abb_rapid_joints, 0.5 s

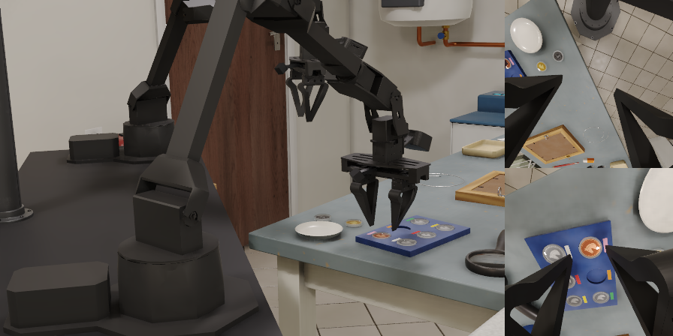R joints 36 28 94 -1 57 1, 422 -204 836, 2 0 -100, -58 81 -1, 43. L joints 55 35 51 2 94 56, 351 38 984, -2 -1 -100, -1 100 -1, 66. Camera 34 -1358 1211, 14 96 -23, 99 -16 -4
T_ROB_R: MoveAbsJ [36.4,27.6,94.2,-0.5,57.4,1.0], vmax, fine, tool0;
T_ROB_R: g_MoveTo 43.0;
T_ROB_L: MoveAbsJ [55.4,35.4,51.3,1.6,93.5,56.3], vmax, fine, tool0;
T_ROB_L: g_MoveTo 66.0;

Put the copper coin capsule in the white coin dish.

T_ROB_R: MoveAbsJ [36.5,28.0,94.5,-0.4,57.0,1.0], vmax, fine, tool0;
